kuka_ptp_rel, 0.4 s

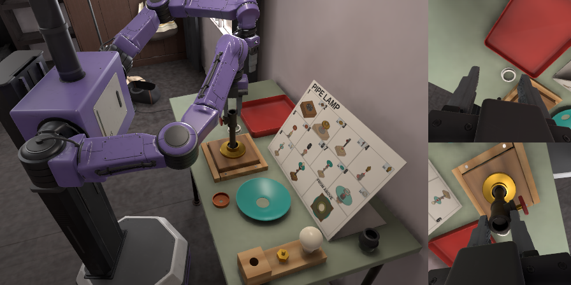R joints 87 -6 110 70 -48 -139 -148, 478 107 972, 0 0 -100, -100 -7 0, 32. L joints 134 58 49 87 77 109 -151, 530 390 992, 0 0 -100, 69 -73 0, 59. Torso joints 672. Base. Camera 491 -720 1545, -7 76 -65, 100 5 -5

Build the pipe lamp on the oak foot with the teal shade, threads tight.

R: PTP_REL {A1 -0.46, A2 0.02, A3 -0.12, A4 0.01, A5 -0.69, A6 0.40, A7 -0.42}
R: GRIP(25.6)
L: PTP_REL {A1 -0.11, A2 -0.05, A3 0.00, A4 -0.16, A5 0.05, A6 -0.05, A7 -0.09}
